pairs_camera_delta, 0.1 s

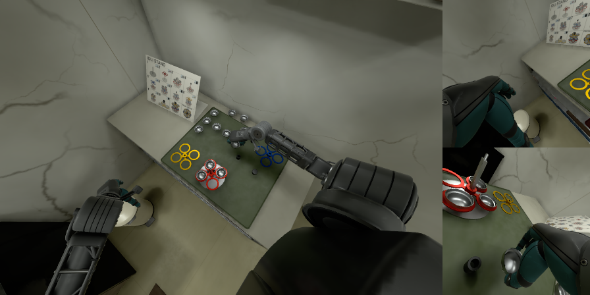R 82 -24 864, 1 29 96, -98 -17 6, 32, tips 15 13 124, 15 77 125, 7 44 69, -10 40 60. L -346 172 547, 0 45 89, 76 57 -29, 96, tips 15 12 123, 21 -106 124, 4 -106 125, -13 -107 122. Base. Camera 1672, 0 -45 -89

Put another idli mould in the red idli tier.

R: position x=-17 y=+41 z=-38 rotation rx=+0.0 ry=-2.5 rz=-4.9 grip=-15 thumb thumb_x=+1 thumb_y=+17 thumb_z=-2 index index_x=+2 index_y=-16 index_z=-3 middle middle_x=+0 middle_y=+0 middle_z=-2 ring ring_x=+0 ring_y=+0 ring_z=-2 | L: position x=+0 y=+0 z=+0 | base forward=+0 left=+0 turn_left=+0.0
